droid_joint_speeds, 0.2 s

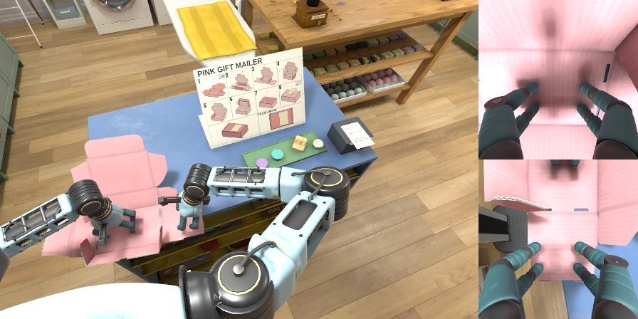R joints 66 62 -94 123 74 -59 66, 366 -144 842, 3 31 -95, 100 -7 0, 48, tips 19 -33 131, 19 32 131, -19 31 131, -19 -32 131. L joints 50 29 -75 104 55 -92 -25, 395 64 817, 0 -1 -100, 8 100 -1, 60, tips 19 39 131, 19 -37 131, -19 -38 131, -19 38 131. Torso joints 710. Base. Camera 26 -212 1627, 53 -17 -83, -27 -96 2

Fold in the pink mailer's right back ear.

[0.23, -0.35, -0.08, -0.66, 0.24, -0.19, -0.31, 0.57, 0.000, 0.000, 0.000, 0.000, 0.000, 0.000, 0.000, 0.000, 0.000, 0.000, 0.000, 0.000, 0.00, 0.00, 0.00, 0.00, 0.00, 0.00, 0.00, 0.43, 0.000, 0.000, 0.000, 0.000, 0.000, 0.000, 0.000, 0.000, 0.000, 0.000, 0.000, 0.000, -0.001, 0.000, 0.000, 0.00]
